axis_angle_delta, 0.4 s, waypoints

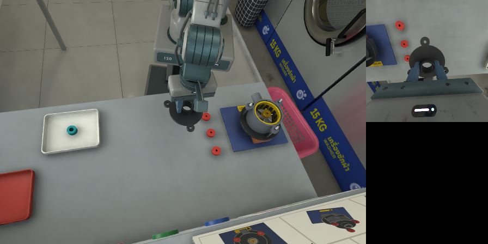R 524 12 948, 0 1 -100, 27 -96 0, 37. Camera 844 -38 1463, -46 7 -88, -6 99 11

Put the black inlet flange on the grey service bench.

position: 0.8 -9.0 -5.1; rotation: -0.23 0.94 0.26 0.1; gripper: 0.0
